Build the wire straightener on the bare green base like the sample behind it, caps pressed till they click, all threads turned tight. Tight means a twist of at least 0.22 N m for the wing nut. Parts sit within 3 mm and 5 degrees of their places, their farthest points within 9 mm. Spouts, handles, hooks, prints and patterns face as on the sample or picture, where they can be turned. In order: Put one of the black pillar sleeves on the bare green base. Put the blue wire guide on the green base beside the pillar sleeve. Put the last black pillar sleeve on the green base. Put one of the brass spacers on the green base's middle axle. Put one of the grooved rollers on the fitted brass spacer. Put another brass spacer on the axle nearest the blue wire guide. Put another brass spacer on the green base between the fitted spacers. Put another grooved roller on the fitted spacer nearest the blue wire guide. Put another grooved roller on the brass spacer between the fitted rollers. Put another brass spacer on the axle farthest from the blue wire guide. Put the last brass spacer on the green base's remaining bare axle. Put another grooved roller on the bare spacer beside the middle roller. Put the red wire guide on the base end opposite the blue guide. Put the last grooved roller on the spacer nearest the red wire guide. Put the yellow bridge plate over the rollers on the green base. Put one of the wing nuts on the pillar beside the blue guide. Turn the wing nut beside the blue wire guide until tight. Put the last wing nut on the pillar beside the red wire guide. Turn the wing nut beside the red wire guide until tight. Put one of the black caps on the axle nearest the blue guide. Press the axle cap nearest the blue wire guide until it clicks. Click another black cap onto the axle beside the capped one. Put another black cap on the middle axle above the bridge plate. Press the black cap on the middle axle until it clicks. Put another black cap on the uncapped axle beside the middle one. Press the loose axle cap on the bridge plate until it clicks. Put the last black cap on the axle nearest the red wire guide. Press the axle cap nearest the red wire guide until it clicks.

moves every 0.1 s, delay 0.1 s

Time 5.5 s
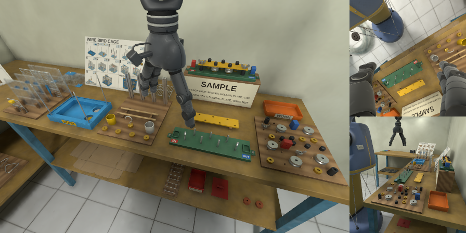C542 R500569337500600500437500578152t500408677i515590678m485590678e603463305

hold
R508501503t500506500i500494500m500494500
R519502508t500512500i500488500m500488500
R532504513t500511500i500489500m500489500e525504491
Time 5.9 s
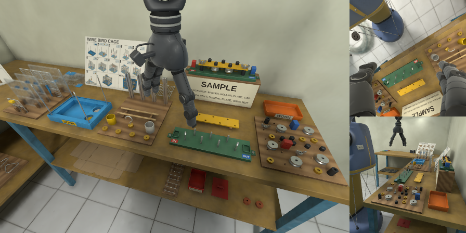C542 R504570339500600500437500578146t500415677i515583679m485583679e607464304

R540505517t500509499i500490499m500490499e526493478
R547506520t500507499i500490499m500490499e528493476
R550506521t500506500i500489500m500489500e532502482
R551508522t500506500i500488500m500488500e534509487
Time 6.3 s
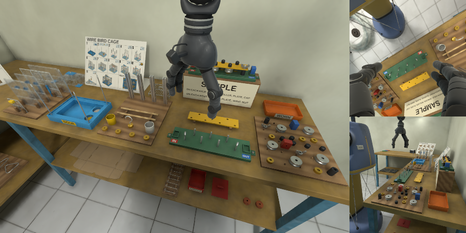C542 R526573348500600500437500578120t500426677i515568678m485568678e619463296

R552509523t500507500i500488500m500488500e532510488
R552509522t500508500i500488500m500488500e530510488
R552509522t500508500i500488500m500488500e528511488
R551509522t500508500i500488500m500488500e526512489
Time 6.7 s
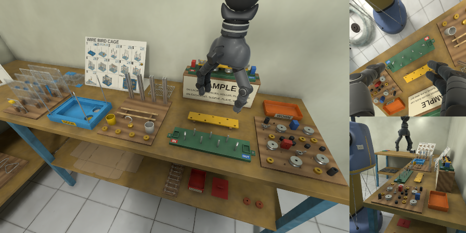C542 R549577358499600499437500578095t500435677i515553678m485553678e632467290

R551509522501499499500t500509500i500488500m500488500e524512490
R551510522t500509500i500488500m500488500e523511491
R551511522t500510500i500488500m500488500e521512493
R551512523t500509500i500488500m500488500e519513494
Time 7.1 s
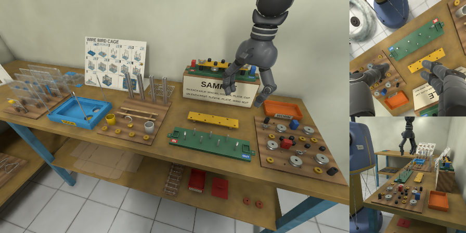C542 R569582366499600500436500577073t500445677i515541678m485541678e641472286

R551513522t500511500i500488500m500488500e517513495
R550514522t500512500i500488500m500488500e516514497
R550515522t500512500i500489500m500489500e515514499
R550517522t500512500i500495500m500495500e514515501
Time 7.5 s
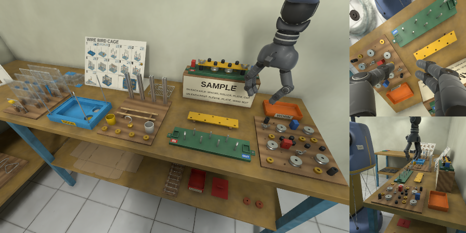C542 R591588375499600499436500577045t500459677i515527678m485527678e648478284

R549519521t500512500i500496500m500496500e513517502
R547523521t500512500e512519504
R544527520501500499500t500503499i500496499m500496499
R534531516t500511496i500489497m500489497e514528510
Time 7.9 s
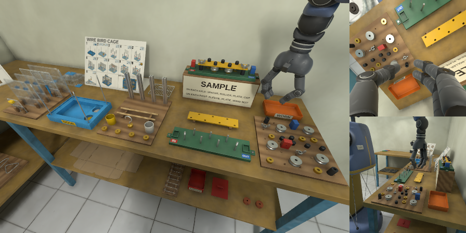C542 R614600385499600499436500577028t500472676i515522678m485522678e653485286

R522532510t500502500i500499500m500499500
R510527505t500511497i500494498m500494498
R502519502t500499502i500505502m500505502
R498510500
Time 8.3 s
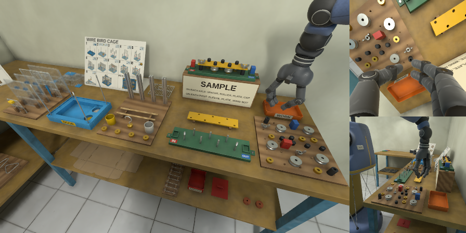C542 R619612387500600500436500577018t500478675i515519677m485519677e657494289

R498504499
Rt500499501
Ri500501500m500501500
hold
hold
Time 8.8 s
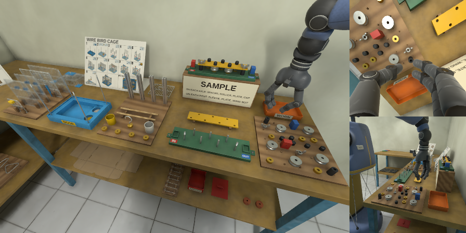C542 R619612387500600500436500577024t500476677i515522678m485522678e658495289

hold
hold
R497497499
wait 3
R498506502
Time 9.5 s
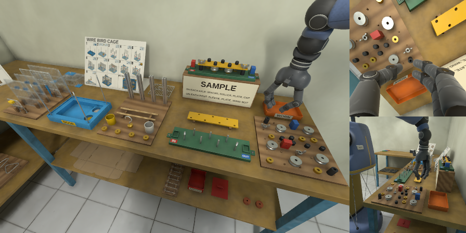C542 R618612387500600500436500577024t500476677i515522678m485522678e657494289

R496514504
R496521504e499513511
R496524503e500513510
R497520502
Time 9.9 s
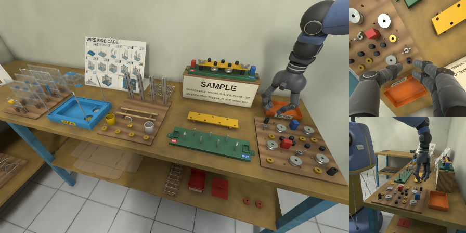C542 R618619388500600500436500577024t500476677i515522678m485522678e657498293

R498514500
R499507499
hold
hold
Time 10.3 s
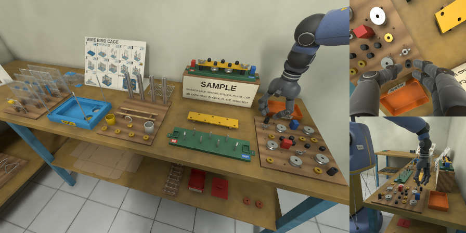C542 R617625389500600500436500577024t500476677i515522678m485522678e657501294

hold
R499503500
R500508500
R500512499
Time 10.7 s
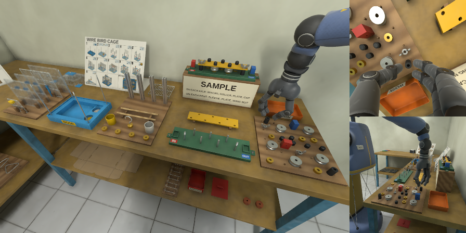C542 R617627389500600500436500577024t500476677i515522678m485522678e658502294

R499512499
R499512499
R499510499
R499505499
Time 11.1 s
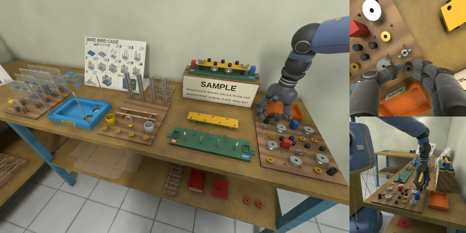C542 R618632389500600500436500577024t500476677i515522678m485522678e659506296

hold
hold
Rt500505500i500495500m500495500
Ri500494500m500494500
Rt500506500
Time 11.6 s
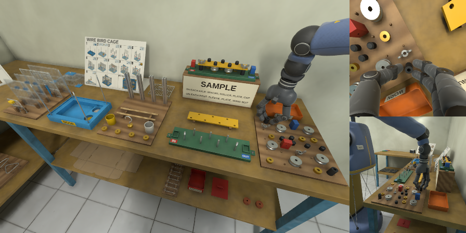C542 R618633389500600500436500577017t500480677i515519678m485519678e659506296

Rt500506500i500494500m500494500
Rt500505500i500494500m500494500
Rt500506500i500494500m500494500
Rt500502499i500499499m500498499
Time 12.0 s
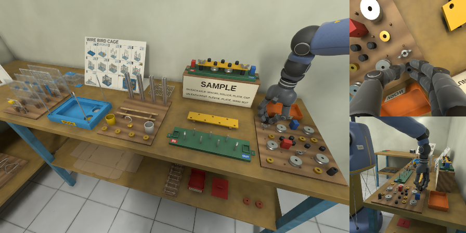C542 R618633389500600500436500577008t500484678i515513679m485515679e659506296

Rt500505498i500497498m500496498
Rt500507496i500495497m500494497
Rt500507497i500495498
R498497500
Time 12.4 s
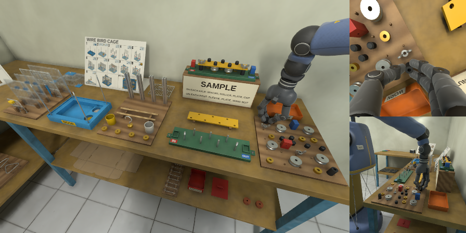C542 R618633389500600500436500577007t500485677i515513678m485515679e659506296

R498489500e498495499
R498478499500499500500e497488496
R496464497500493500500e496481492
R493455494500486500500e494475489
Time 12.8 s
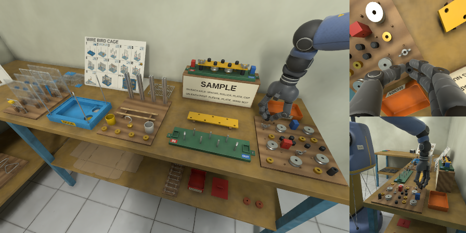C542 R617622388500600500431500572007t500485677i515513678m485515679e657500293

R485452488500477500500e492470486
R476454481500470500500e490468485
R466464473499466500500
R460477467499465500500
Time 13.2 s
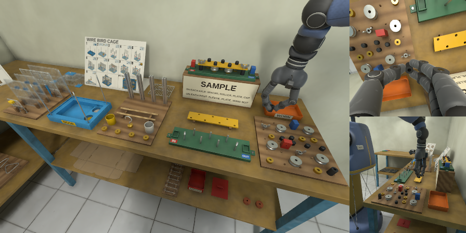C542 R608606381500600501409500542006t500485677i515513678m485515679e654487286

R456489464499465500500e494483491
R454496463500466500500e493485494
R453499462500466500500e492487496
R453500462499466500500e492490499
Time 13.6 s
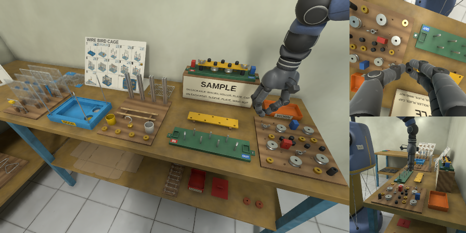C542 R589604366500600501400501492006t500485677i515513678m485515679e651479283

R453501462499466500500e490491501
R454503464499466501500e490492503
R461508468499470501500e491496507
R468513475499476501500e493501510
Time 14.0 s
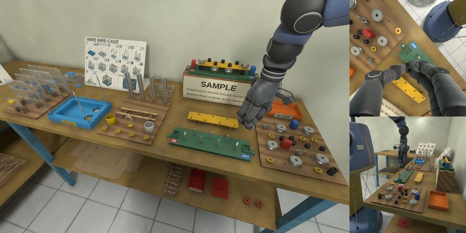C542 R572605351501600501415501447006t500485677i515513678m485515679e646474284

R481517486499486501500
R492517495
R498511499500499501500
R499505499
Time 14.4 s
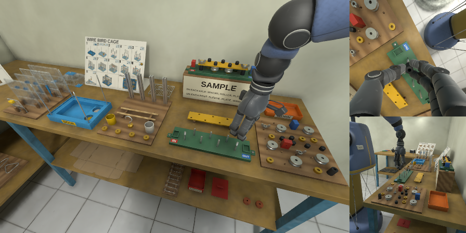C542 R567612348500600500423500436006t500485677i515513678m485515679e645477288

hold
hold
hold
hold
hold
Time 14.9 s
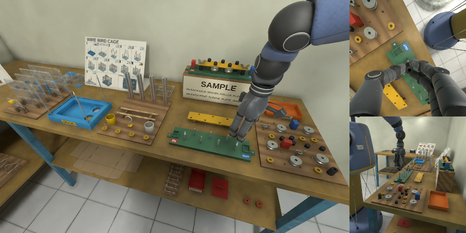C542 R567613348500600500423500436006t500485677i515513678m485515679e645477288

hold
R499499499
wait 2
R500503501
R501507501
R501509501
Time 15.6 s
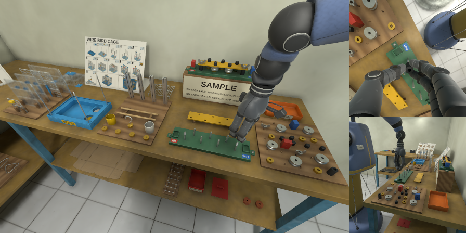C542 R567614348500600500423500436006t500485677i515513678m485515679e645479289

R499507500
hold
R498500499
hold
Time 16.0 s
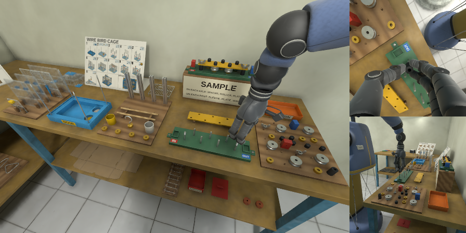C542 R568617348500600500423500436006t500485677i515513678m485515679e646480290

hold
R499500500
R498501499500500499500
R498503499
R498504499
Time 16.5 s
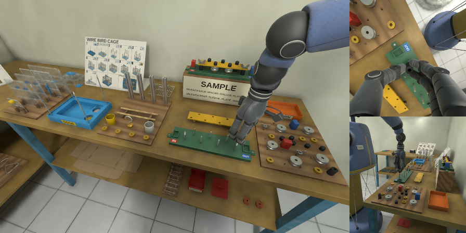C542 R567617348500600500423500436006t500485677i515513678m485515679e645480291

R499504500
R499504500
R499504499e501503502
R499505499e501503502
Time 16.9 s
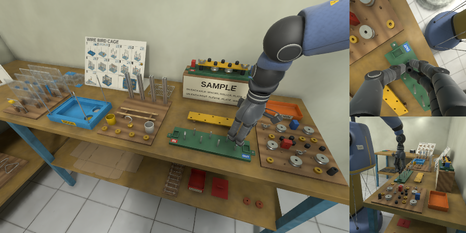C542 R567620348500600500423500436006t500485677i515513678m485515679e645481292

R499505499e502504502
R499505499e502505503
R498504500
R498504500
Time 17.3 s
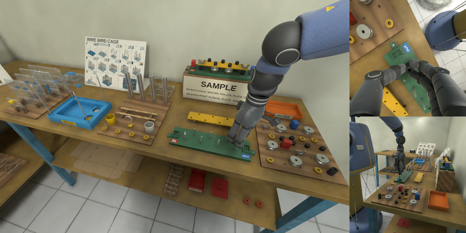C542 R568622348500600500423500436006t500485677i515513678m485515678e645482293

R499505499
R499505499
R499504499
R499504500
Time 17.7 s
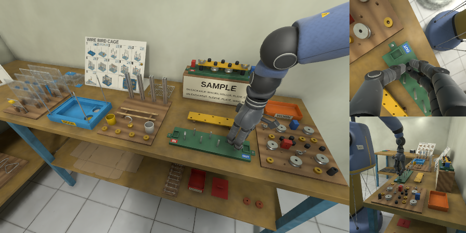C542 R567625348500600500423500436006t500485677i515513678m485515678e645484295

R499504500
R498504499
R498504499
R499505499i500497499m500493497
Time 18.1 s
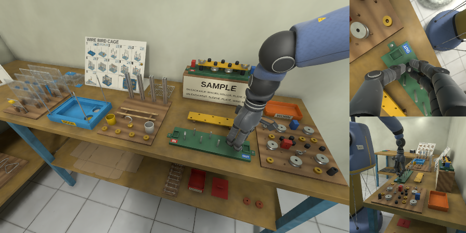C542 R567627348500600500423500436006t500485677i515513678m485514678e645486296

R499505500
R499505500
R498504499
R498504499
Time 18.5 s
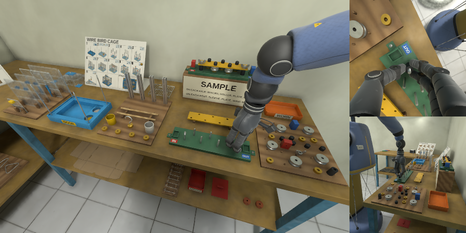C542 R567630348500600500423500436006t500485677i515513678m485514678e645488297

R499504499
R499504500e501503502
R499503500e501502501
hold
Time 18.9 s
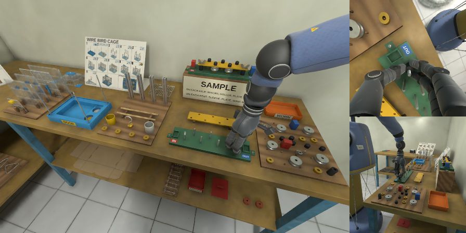C542 R567632348500600500423500436006t500485677i515513678m485514678e645488298

hold
R499501499
hold
Rt500503499i500498500m500497499
Rt500500501i500499500m500500501
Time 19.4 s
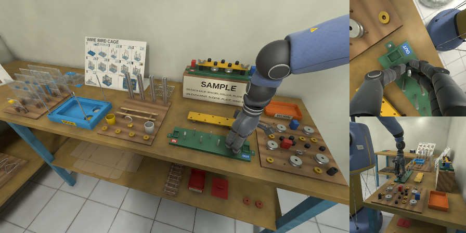C542 R567632348500600500423500436007t500485677i515513678m485514678e645488298

R499500499t500498500i500502500m500501500
R499499499t500497500i500503500m500503500
R499493499t500496499i500505500m500504499
R499484499t500492500i500509500m500508500
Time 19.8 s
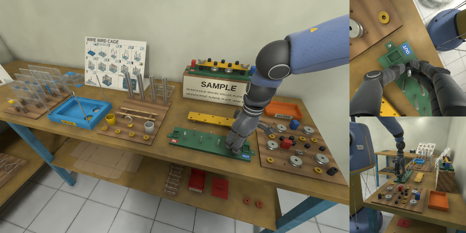C542 R567631348500600500423500436013t500481677i515516678m485517678e645488298

R501472500500499500500t500489500i500512500m500512500
R504462502500497500500t500491500i500510500e503479478
R517465508500493500500m500506500
R535479515500489500500
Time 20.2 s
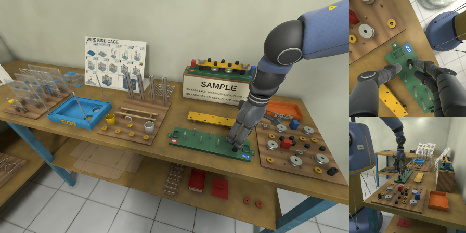C542 R573617351500600500428500431035t500471677i515528678m485528678e647480289

R549492521500487500500
R554498523500487500500e527518485
R553499523500486499500e527521488
R553499523500486499500e528528490
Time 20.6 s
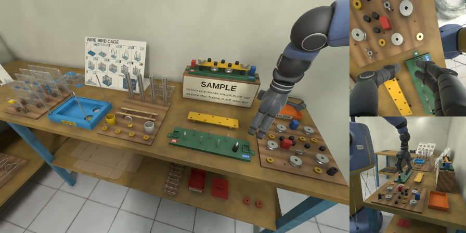C542 R593616359499600500441499419036t500470677i515528678m485529678e657486281

R552498523501486499500e523524491
R553499522501487499500
R553498523501487498500
R553499523501486498500e509512497
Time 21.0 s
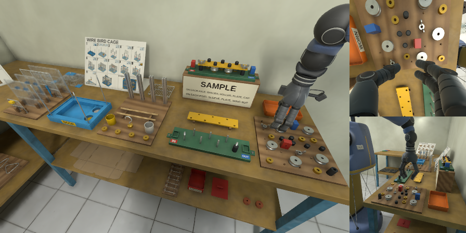C542 R616616369499600500458499409036t500470677i515528678m485529678e664492278

R552499523501486499500e512519499
R553499522501487499500
R547503519501488499500
R535510515501490498500
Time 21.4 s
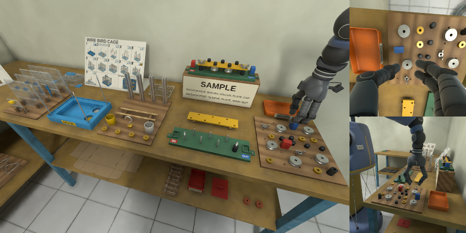C542 R640617378499600500479499402036t500470677i515528678m485529678e667498277

R520516510500494498500
R507518504
R500513501e506516504
hold
